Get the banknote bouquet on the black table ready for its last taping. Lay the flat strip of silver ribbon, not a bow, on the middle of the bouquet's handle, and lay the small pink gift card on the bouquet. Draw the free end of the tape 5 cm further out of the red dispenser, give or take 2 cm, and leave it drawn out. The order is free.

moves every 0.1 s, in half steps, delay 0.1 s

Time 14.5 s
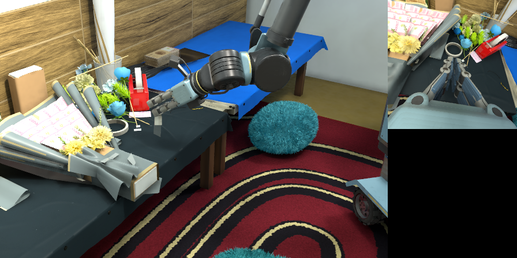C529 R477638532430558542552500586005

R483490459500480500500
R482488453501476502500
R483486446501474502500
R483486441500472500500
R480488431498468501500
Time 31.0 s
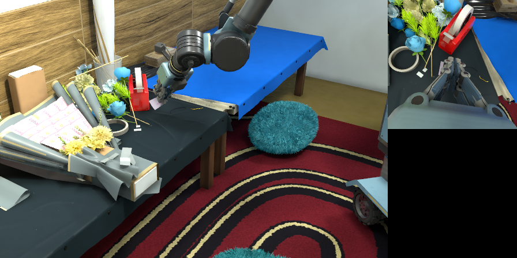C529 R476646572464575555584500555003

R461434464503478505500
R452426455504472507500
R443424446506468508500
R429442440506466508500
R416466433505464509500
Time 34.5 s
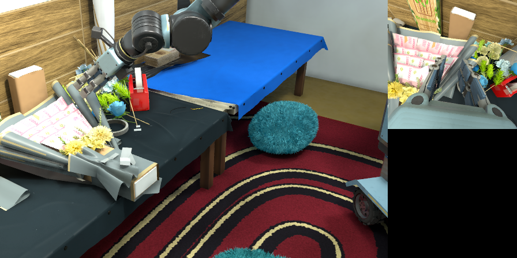C529 R431625538434568531547506588038

R538510557492538488500
R540508551489538488495
R544508550489538488500
R547508543492536488500
R550508540492536488500
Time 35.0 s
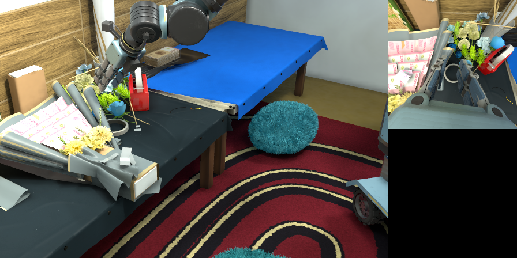C529 R442627552453577542573507568033

R551506537491536487497
R551506534489538488500
R551506530489538488500
R552508527489538488500
R548514527492536488500
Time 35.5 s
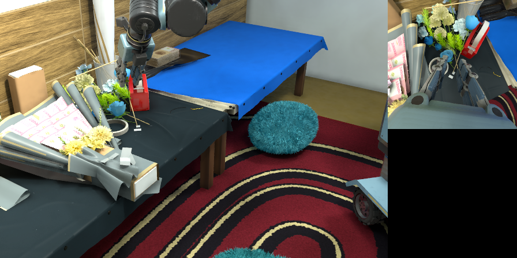C529 R455628560476585546591504540030

R533540537493532490500
R518568547495526494500
R504576547498518496500
R497566538501510497500
R496550527500506500500
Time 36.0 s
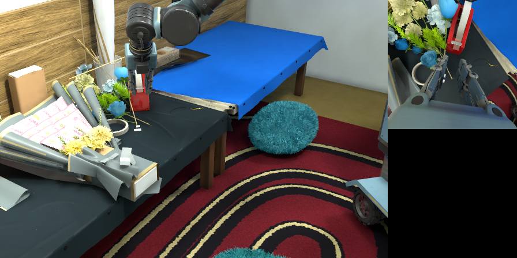C529 R461641571491588546598501518030

R497534520500504500500
R500516509
hold
R500502500
hold
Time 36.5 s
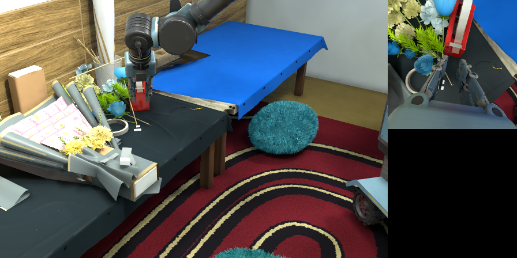C529 R461647574492588546599500516030

hold
R500506509
R498512519500502500500
R498514523
R498512521
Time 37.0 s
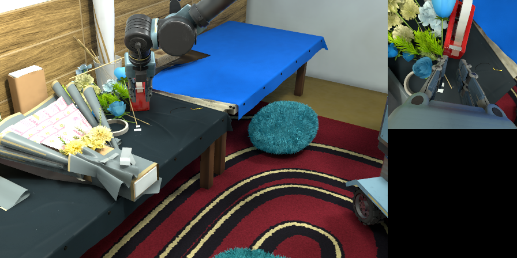C529 R460648577493588546599500515030

R498510517
R497508513
hold
R500502500
R501502497500500500470
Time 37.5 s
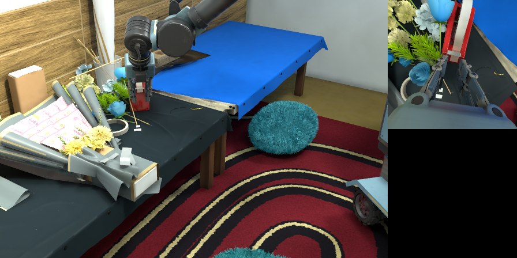C529 R460650580493588546599500515030

hold
R500500500
hold
hold
hold
R503502492
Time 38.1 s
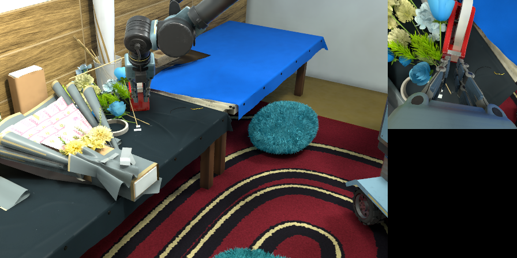C529 R460650580493589546599500515017

R503502480
R505504470
R506504463
R507504461
R508504462
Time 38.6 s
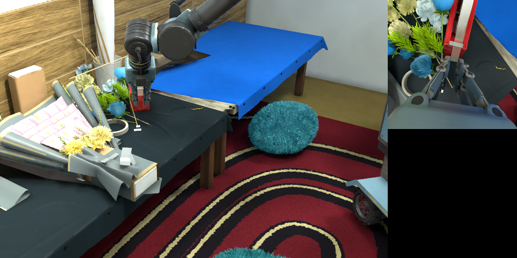C529 R461651575493589546599500515018

R506504468
R505504475
R502502486
hold
hold
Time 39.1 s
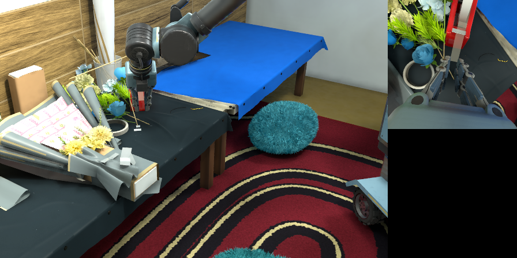C529 R462652568493589546599500515018

R500500500502500499515
R500500500502500499511
hold
hold
R501500497
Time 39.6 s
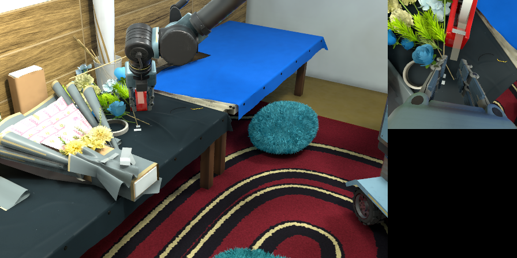C529 R462652568493588546599500515033

R503494487
R504486478501500502515
R507472470501500502506
R511460465500500500521
R517444467
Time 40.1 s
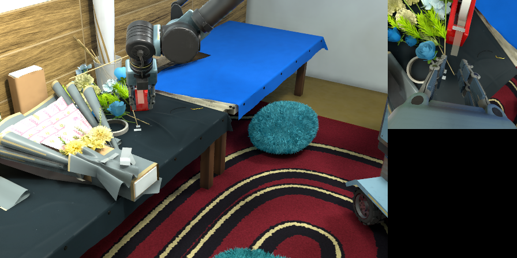C529 R462649565492588547599500515036

R519434472500500500529
R519432477
R519440479500500500507
R516454483
R511466487
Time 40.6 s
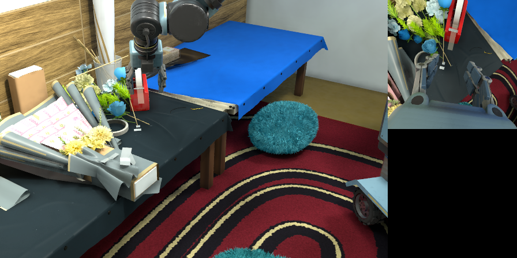C529 R467633557492588546599501515072

R505482493
hold
hold
hold
hold
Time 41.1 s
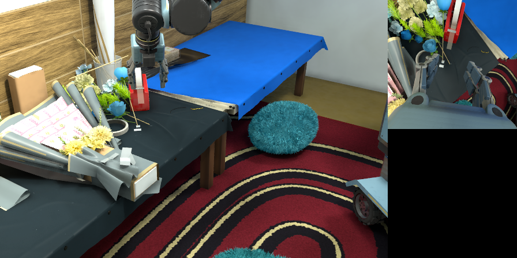C529 R468628556492588546599500515072

hold
hold
hold
hold
hold
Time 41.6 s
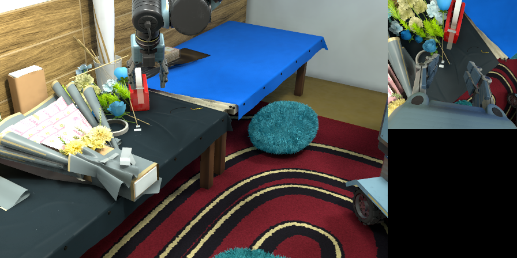C529 R468628556493588546599500515072

done
